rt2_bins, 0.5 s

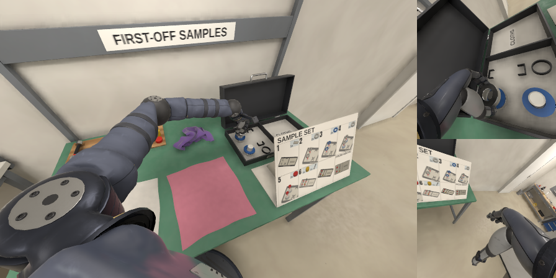R 387 -472 1225, 0 0 -100, 100 0 0, 96, tips 15 -12 123, 21 106 124, 4 106 125, -13 107 122, -28 104 102. L 711 193 926, 1 -1 -100, -99 14 -1, 52, tips 15 -12 124, 24 -79 125, 6 -79 125, -10 -43 56, -22 -41 51. Base. Head 32 46. Camera 119 42 1461, 59 36 -72, 52 -85 0

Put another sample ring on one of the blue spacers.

0 128 128 128 128 128 128 0 128 128 128 128 128 128 128 128 128 128 128 128 128 128 128 128 128 118 128 128 128 155 128 128 128 128 128 128 129 129 129 128 128 128 128 128 128 128 128 128 128 128
